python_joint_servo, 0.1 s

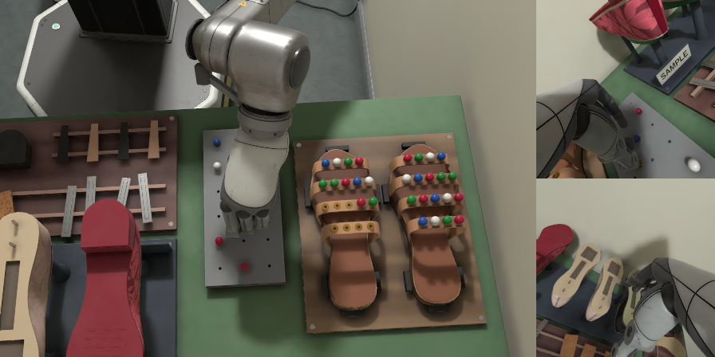R joints 87 30 -58 91 -125 95 -108, 630 56 301, 0 0 -100, 100 0 0, 104, tips 9 -10 133, 25 112 135, 7 113 135, -11 113 131. L joints 7 43 -9 112 33 -67 17, 594 415 32, 7 0 -100, -99 12 -7, 8, tips 17 -34 122, 18 -68 124, 7 -47 80, -11 -43 71. Torso joints 746. Base. Camera 862 483 839, -37 -5 -93, -9 100 -2
right.servo_j([1.524, 0.521, -1.009, 1.586, -2.180, 1.658, -1.888])
right.gripper.move(0.104)
right.move_thumb(0.009, -0.010, 0.133)
right.move_index(0.025, 0.112, 0.135)
right.move_middle(0.007, 0.113, 0.135)
right.move_ring(-0.011, 0.113, 0.131)
left.servo_j([0.116, 0.746, -0.150, 1.957, 0.580, -1.167, 0.305])
left.gripper.move(0.008)
left.move_thumb(0.017, -0.034, 0.122)
left.move_index(0.018, -0.068, 0.124)
left.move_middle(0.007, -0.047, 0.080)
left.move_ring(-0.011, -0.043, 0.071)
torso.move(0.746)
base.move(0.000, 0.000, 0.000)

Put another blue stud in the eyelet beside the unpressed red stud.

left.servo_j([0.106, 0.727, -0.164, 1.938, 0.557, -1.141, 0.300])
left.gripper.move(0.005)
left.move_thumb(0.017, -0.036, 0.122)
left.move_index(0.019, -0.064, 0.124)
left.move_ring(-0.011, -0.044, 0.070)
